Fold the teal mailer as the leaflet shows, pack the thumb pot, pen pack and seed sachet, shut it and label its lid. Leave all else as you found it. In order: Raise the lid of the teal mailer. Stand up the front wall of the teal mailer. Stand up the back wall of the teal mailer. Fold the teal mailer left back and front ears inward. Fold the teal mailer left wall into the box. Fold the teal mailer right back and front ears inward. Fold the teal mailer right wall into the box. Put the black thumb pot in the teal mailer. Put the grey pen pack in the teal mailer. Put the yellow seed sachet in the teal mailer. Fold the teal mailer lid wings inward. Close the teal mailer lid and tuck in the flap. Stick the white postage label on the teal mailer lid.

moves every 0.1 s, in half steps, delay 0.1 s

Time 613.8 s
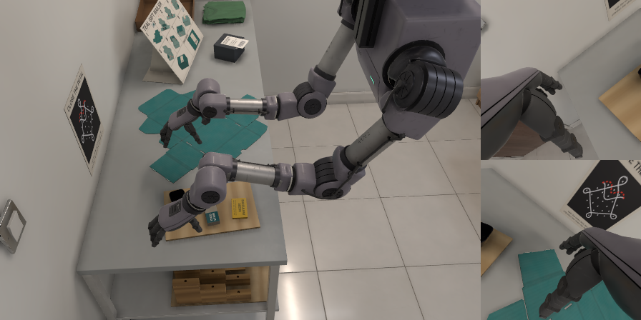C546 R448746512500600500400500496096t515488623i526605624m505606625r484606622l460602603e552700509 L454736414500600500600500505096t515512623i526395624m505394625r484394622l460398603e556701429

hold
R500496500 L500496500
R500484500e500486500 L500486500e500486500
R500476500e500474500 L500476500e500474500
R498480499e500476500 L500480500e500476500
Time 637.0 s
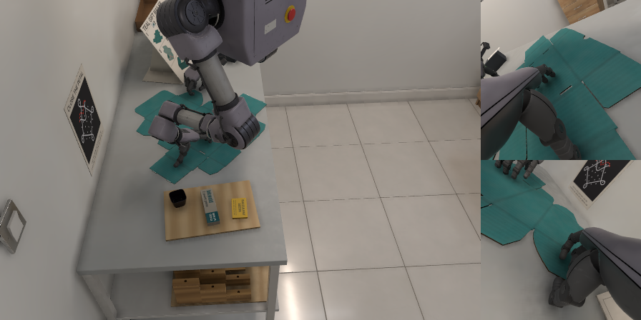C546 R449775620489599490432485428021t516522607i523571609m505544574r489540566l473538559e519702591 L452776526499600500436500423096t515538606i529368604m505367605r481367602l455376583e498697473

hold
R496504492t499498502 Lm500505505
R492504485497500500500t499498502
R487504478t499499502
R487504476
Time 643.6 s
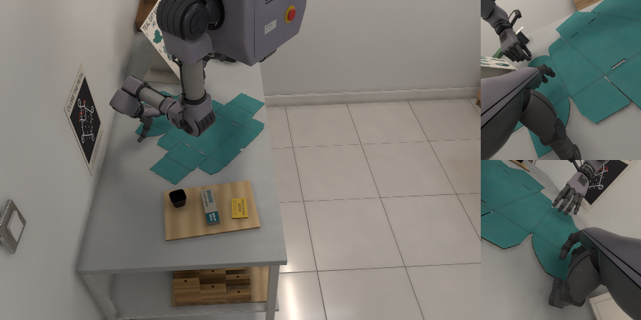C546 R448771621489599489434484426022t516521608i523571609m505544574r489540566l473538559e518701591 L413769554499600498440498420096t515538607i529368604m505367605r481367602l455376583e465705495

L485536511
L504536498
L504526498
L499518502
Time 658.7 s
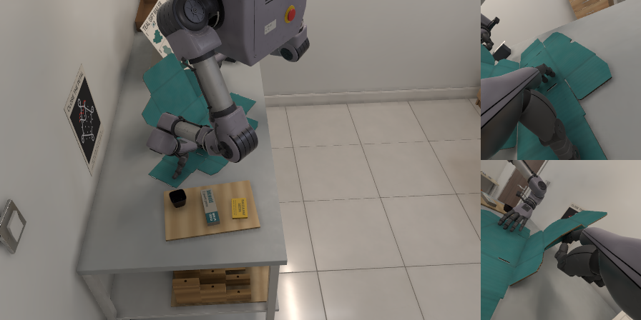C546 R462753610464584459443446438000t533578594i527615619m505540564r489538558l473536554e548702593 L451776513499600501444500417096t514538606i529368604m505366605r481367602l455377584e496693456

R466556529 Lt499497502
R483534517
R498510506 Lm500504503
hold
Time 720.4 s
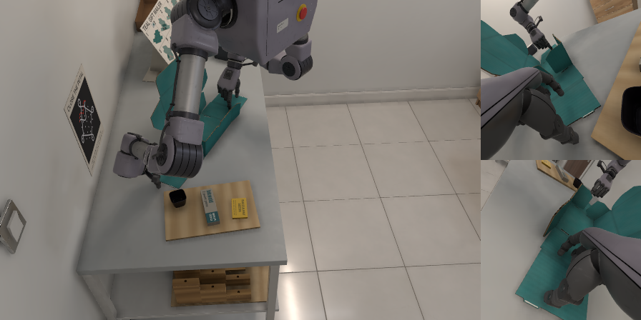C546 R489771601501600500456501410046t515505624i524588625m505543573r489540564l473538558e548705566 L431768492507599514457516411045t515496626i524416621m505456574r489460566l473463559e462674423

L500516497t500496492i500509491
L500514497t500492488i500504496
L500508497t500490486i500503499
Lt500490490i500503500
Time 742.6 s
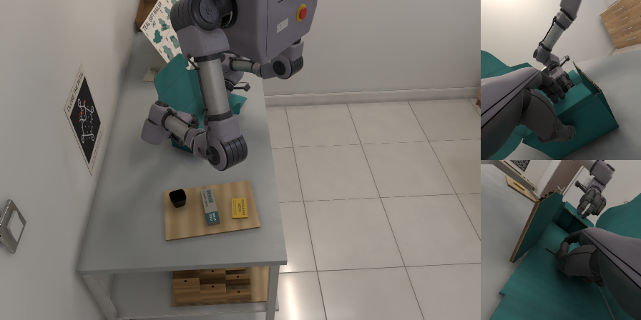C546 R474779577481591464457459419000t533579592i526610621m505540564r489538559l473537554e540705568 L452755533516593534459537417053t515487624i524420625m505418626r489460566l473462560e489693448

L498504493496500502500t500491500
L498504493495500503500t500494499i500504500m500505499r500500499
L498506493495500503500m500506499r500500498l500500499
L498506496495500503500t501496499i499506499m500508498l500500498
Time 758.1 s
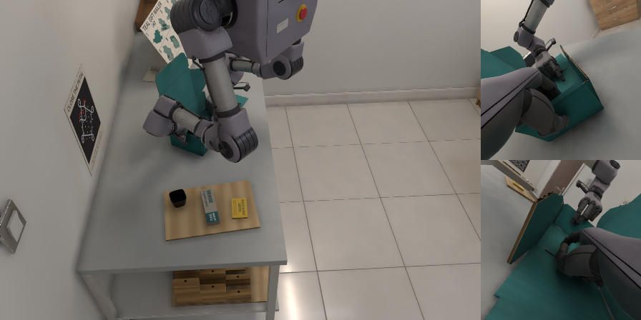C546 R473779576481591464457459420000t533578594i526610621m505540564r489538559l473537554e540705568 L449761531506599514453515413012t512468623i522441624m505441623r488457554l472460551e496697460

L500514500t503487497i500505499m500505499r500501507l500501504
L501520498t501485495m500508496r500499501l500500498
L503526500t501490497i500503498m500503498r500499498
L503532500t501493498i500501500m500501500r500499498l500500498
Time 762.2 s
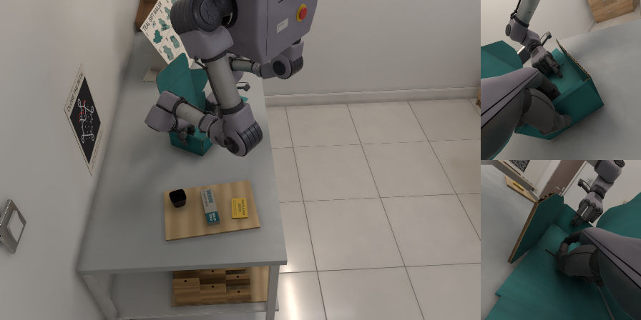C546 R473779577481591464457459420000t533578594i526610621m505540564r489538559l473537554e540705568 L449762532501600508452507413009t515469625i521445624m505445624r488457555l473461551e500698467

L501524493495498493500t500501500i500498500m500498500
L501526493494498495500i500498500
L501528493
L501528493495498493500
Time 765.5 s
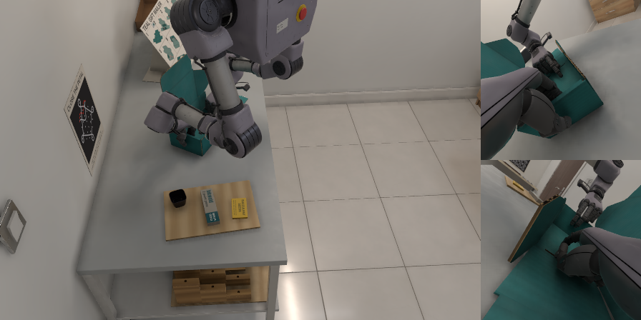C546 R473779577481591464457459420000t533578594i526610621m505540564r489538559l473537554e540705568 L448762531501600508453508412021t515471624i522435625m505435625r488457560l473462555e499698465

Ri500498501 L504490498509500489500r500502505l500500503
Rt499498502 L502496494515500489500r500502498
Ri500499501 L504500493516500490500r500502495
L501500496511500493500
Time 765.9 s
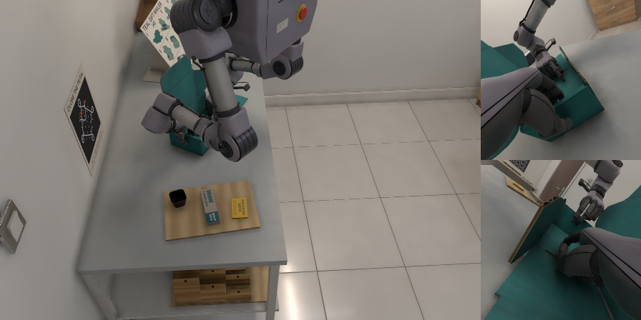C546 R473779577481591464457459420000t533577595i526609621m505540564r489538559l473537554e540705568 L449759531507599513453515413026t515474624i522433625m505433625r489459570l473462559e495697460

hold
Rt500499502
Ri500500499
hold
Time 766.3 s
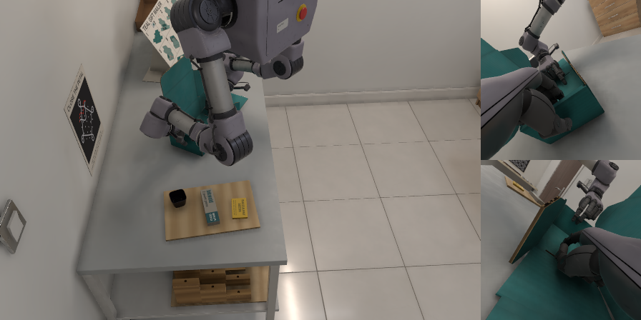C546 R473779577481591463457459420000t533578595i526609622m505540564r489538559l473537554e540705568 L449759530510598518454521414026t515474624i522433625m505433625r489460566l473462559e492696456

Rt500499501
Ri500499500 L500502500
Ri500500501 L502502501
L502502501
hold
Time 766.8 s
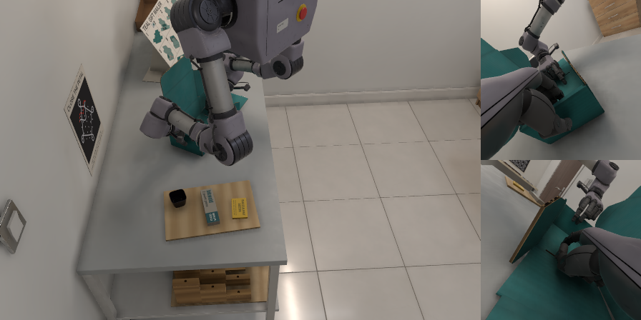C546 R474779577481591464457459420000t533578595i526610621m505540564r489538559l473537554e540705568 L449759531510598518454521414026t515474624i522433625m505433625r489460566l473462559e493696456

hold
Li500501500
Ri500500499 Lt500497501i500504500m500503501
Lt500496501i499505500m500504501
Lt500496500i499505500m500504500
Lt500494500i499506500m500506500
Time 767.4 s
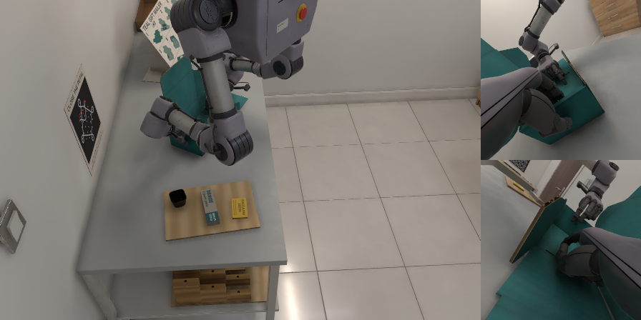C546 R474779577481591463457459420000t533578595i526610621m505540564r489538559l473537554e540705568 L450759531510598518454521414021t515472625i522436626m505435626r489460566l473462559e493696456

Ri500500501 Lt500494500i499506500m500506500
Lt500495500i499506500m500505500
Lt500501500i499506500m500506500
Lt500501499i499506499m500506499
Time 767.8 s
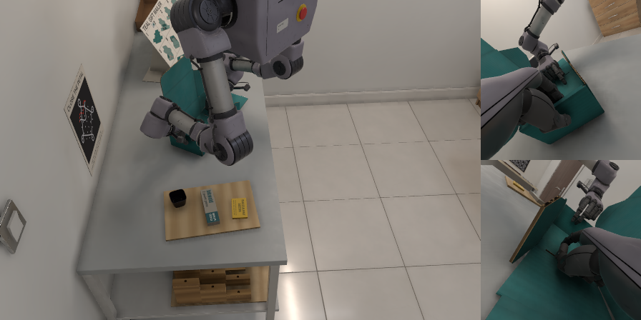C546 R474779577481591464457459420000t533578595i527611621m505540564r489538559l473537554e540705568 L449759530510598518454520414010t515467625i521443626m505442626r489460566l473462559e493696456

Lm500506499
Lt501487497i500506498m500504498r500500499
Ri500500499 Lt503471489i499512495m500510494r500500497l500500498
Lt505459480i498519491m500516490
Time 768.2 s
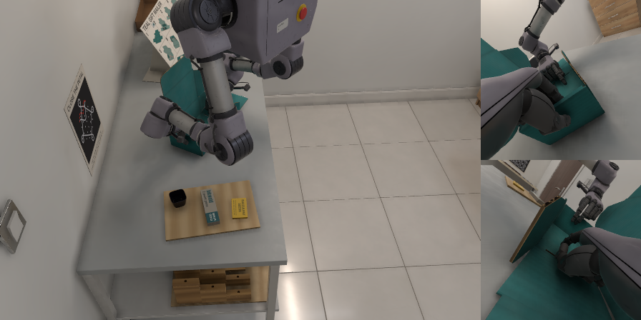C546 R474779577481591464457459420000t533578595i527611621m505540564r489538559l473537554e540705568 L450759531510598518454521414006t515467625i521447625m505447625r489460566l473462559e493696456

Ri500499500 Lt506459478i498521490m500518489r500500497l500500497
Li498522489r500500497
Lr500500497l500500498
Lr500500497l500500498
Lr500500497l500500498
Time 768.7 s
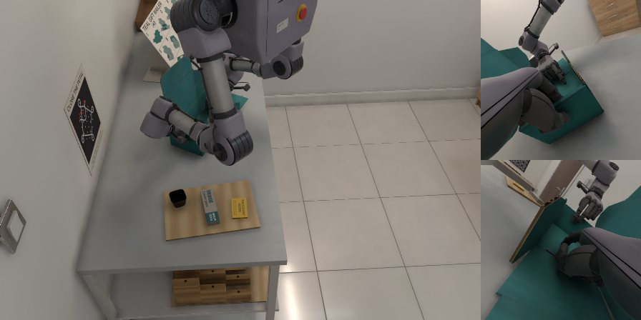C546 R473779577481591464457459420000t533578595i526610621m505540564r489538559l473537554e540705568 L449759530510598518454520414003t514465624i521447626m505446625r489460561l473462555e493696456

hold
Lr500499497l500499498
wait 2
L502506501m500519488r500499499l500499498
Ri500499501 L502512501
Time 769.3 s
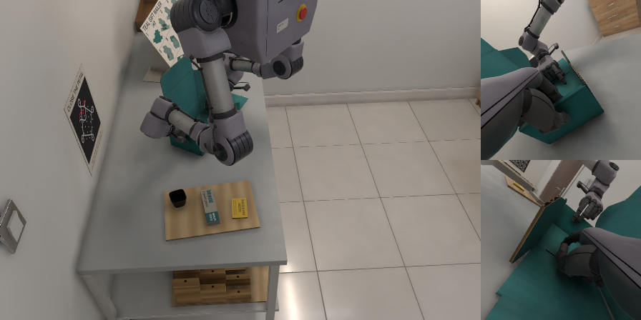C546 R473779577481591464457459420000t533578595i526610621m505540564r489538559l473537554e540705568 L449760530510598518454520414003t514465624i521447626m505446625r488459557l473461552e493696456

L502514501
L502518501r500499499l500499500
L502520501
Ri500501500
L502518501
Ri500499500
R502500501t501499502
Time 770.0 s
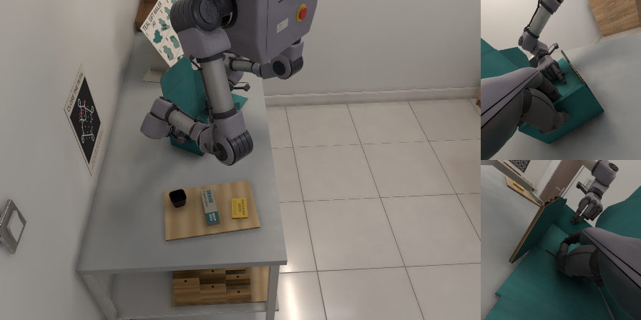C546 R473779577481591463457459420000t533578594i527611622m505540564r489538559l473537554e540705568 L449760530510598518454521414003t515464624i521447626m505446625r488457555l472460551e493696456

R502486504500504500500
R504470514501508498500i500500499
R524462546504512498500t500500499i500501500
R546462576504514498500t499501498i500501500
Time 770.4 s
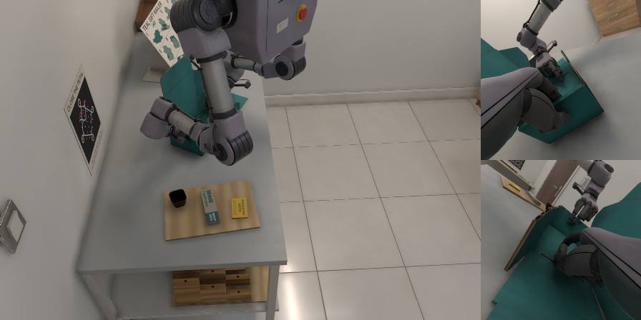C546 R474775579480591465453459421000t533577596i526610621m505540564r489538559l473537554e542705567 L449760530510598518454521414003t515464624i521446626m505446625r488457555l472460551e493696456

R559460591504516495500
R559462589504518495500
R561468580502528501500
R561476567498538506500
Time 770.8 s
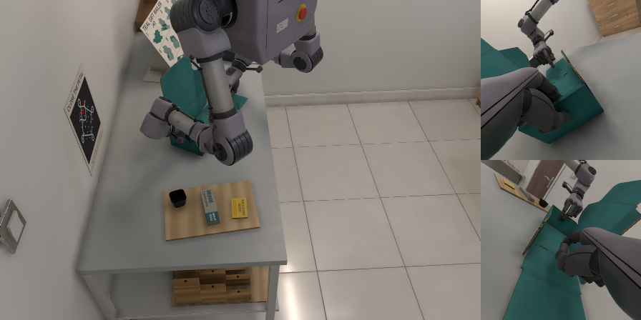C546 R485767598478593471442463427000t533578594i526611621m505540564r489538559l473537554e559704578 L449760531510598518454521414003t515464624i521446626m505446625r488457555l472460551e493696456

R565482560494544508500
R565484557494546510500
R566486553494548510500
R567484554493550512500
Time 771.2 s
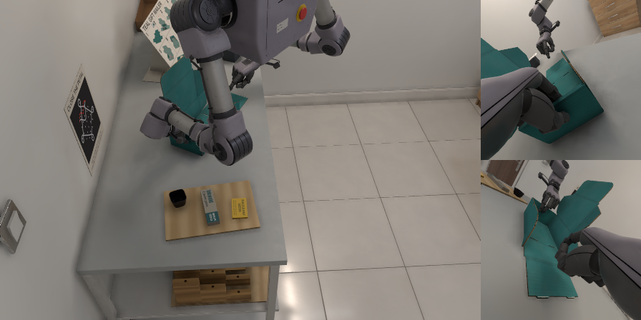C546 R498762611464590477424457451000t533578594i526611621m505540564r489538559l473537554e583694589 L449760531510598518454521414003t515464624i521446626m505446625r488457555l472460551e493696456

R566486553493550512500
R560488550495546509500
R540492533498530506500
R515498513
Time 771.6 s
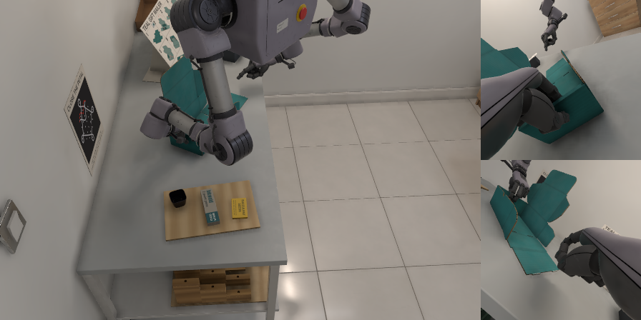C546 R510759622452587487416450481000t533578594i526610621m505540564r489538559l473537554e602679598 L449760531510598519454521414003t515464624i521446626m505446625r488457555l472460551e493696457

hold
R502502501500500500500
R502500501
R502494501
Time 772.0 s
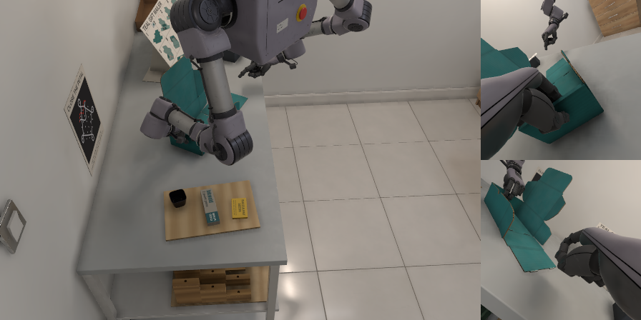C546 R511759622451586488416449482000t533578594i526610621m505540564r489538559l473537554e603677599 L449760531510598519454521414003t515464624i521446626m505446625r488457555l472460551e493696457

R502488501e500488500 L504520498e498492509
R503480500e498480496 Le497482513
R501474498e498472496 Le496476515
R502468501e498468499 Le494474516
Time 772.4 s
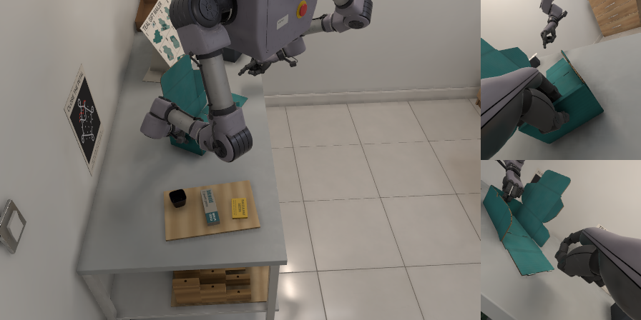C546 R511756622451586488416449482000t533578594i526610621m505540564r489538559l473537554e603674600 L449760531510598519454521414003t515464624i521446626m505446625r488457555l472460551e492694457

R502464501e500464500 Le493472518
R502462501e500462500 Le490470518
R500462500e500462500 Le490472518
R502464501e500464500 Le490474518
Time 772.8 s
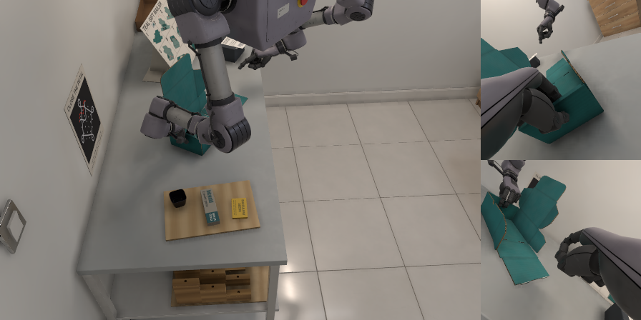C546 R511748622451586488416449482000t533578594i526610621m505540564r489538559l473537554e603667600 L449760531510598519454521414003t515464623i521446626m505446625r488457555l472460551e491688460

R503472500e500470500 Le490478515
R503478500e500478500 L503518497e491482514
R500484500e500484500 Le494488510
hold
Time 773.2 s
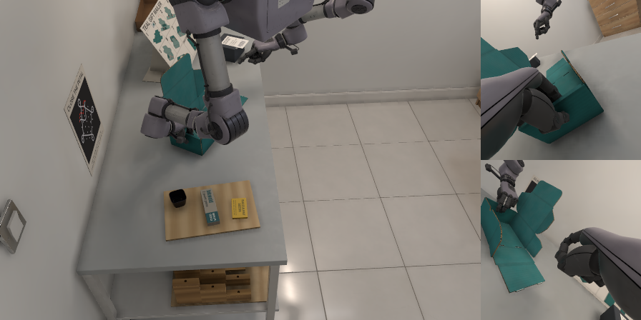C546 R511742622451586488416449482000t533578594i526610621m505540564r489538559l473537554e603660599 L449760531510598519454521414003t515464623i521446626m505446625r488457555l472460551e490682462

hold
hold
R502498501
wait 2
L504522495
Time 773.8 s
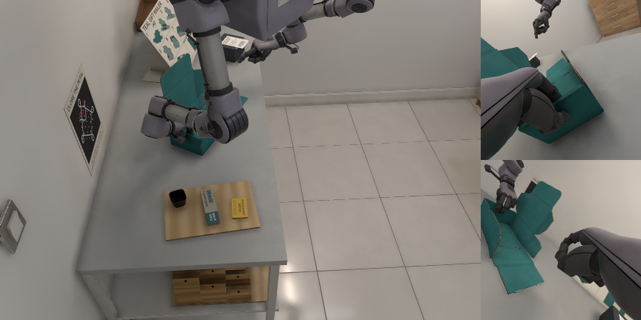C546 R511741622451586488416449482000t533578594i526610621m505540564r489538559l473537554e603659600 L449760531510598519454521414003t515464623i521446626m505446625r488457555l472460551e490682463

L505526494
L505528494
L506530492
hold
L508530494
hold
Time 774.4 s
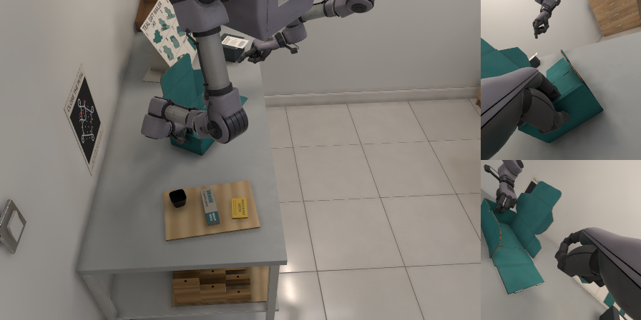C546 R511741622451586488416449482000t533578594i526610621m505540564r489538559l473537554e603659599 L449760531509598519454521414003t514463623i521445626m505445625r488457555l472460551e490681462

hold
L507530495
L506530500 B499500502
L503530505497502497500 B497500505
L502530510 B496500508
L500530516498504499500 B494501511
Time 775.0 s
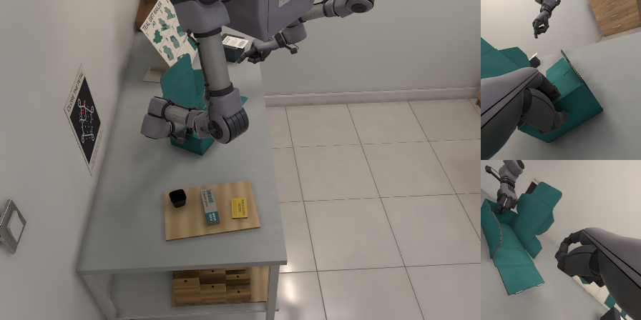C546 R510741622451586487416449481000t533578594i526610621m505540564r489538559l473537554e603659600 L449760531510598519454521414003t514463623i521445626m505445625r488457555l472460551e490682463

L499528520498506499500 B493501514
L498528524497506500500 B492501516
L495530527497508500500 B491501518
L496528530498508499500 B490501520
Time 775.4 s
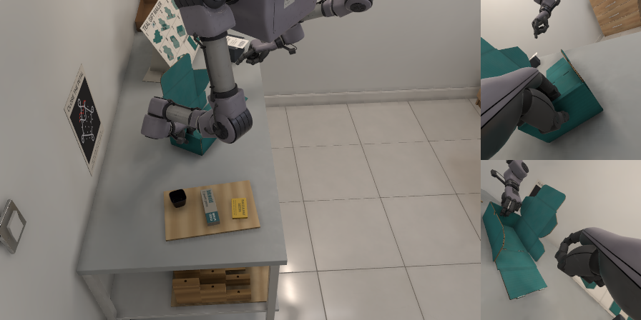C546 R508741619451586485417449478000t533578594i526610621m505540564r489538559l473537554e602659601 L449760531509598519454521414003t514462623i521445626m505445625r488457555l472460551e493684465

L494528532498508499500 B489501521
L493528533497510497500 B489500522
L493528536497510497500 B489501523
L493530536497508500500 B489501523
